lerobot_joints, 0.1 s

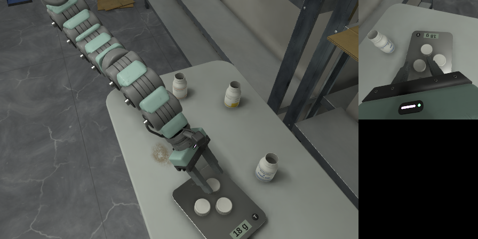R joints 67 13 -9 16 1 -24 154, 588 -561 64, 51 -34 -79, -55 -84 0, 55. Torso joints 285. Base. Camera 479 -906 759, 3 63 -78, 100 -6 0
{"j1.pos": 67.1, "j2.pos": 13.2, "j3.pos": -9.4, "j4.pos": 16.2, "j5.pos": 1.0, "j6.pos": -23.7, "j7.pos": 153.8, "grip.pos": 50, "t1.pos": 285.1, "forward.pos": 0.0, "left.pos": 0.0, "turn_left.pos": 0.0}

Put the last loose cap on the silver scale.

{"j1.pos": 71.3, "j2.pos": 12.0, "j3.pos": -13.9, "j4.pos": 19.0, "j5.pos": -5.7, "j6.pos": -26.8, "j7.pos": 151.2, "grip.pos": 63, "t1.pos": 285.7, "forward.pos": -0.1, "left.pos": 0.0, "turn_left.pos": 0.0}
